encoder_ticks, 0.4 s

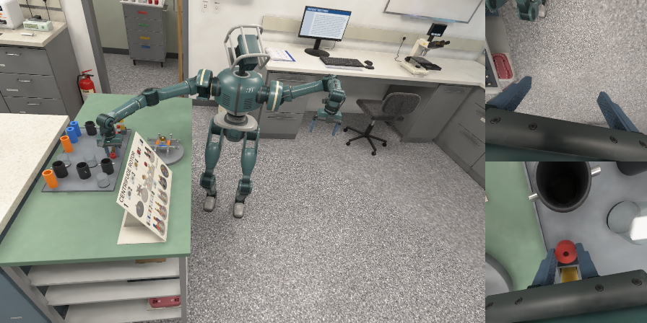R joints 78 56 -71 38 -102 90 -38, 512 -595 48, -1 -2 -100, 32 -95 1, 32. L joints 11 115 4 100 117 -101 11, 335 473 285, 0 0 -100, 0 100 0, 110. Torso joints 379. Base. Camera 1546 64 1034, -76 1 -65, -9 99 13
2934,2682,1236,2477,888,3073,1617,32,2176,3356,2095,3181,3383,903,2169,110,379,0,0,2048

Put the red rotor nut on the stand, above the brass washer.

2951,2684,1236,2480,883,3089,1617,0,2176,3356,2094,3181,3383,903,2169,110,379,0,0,2048
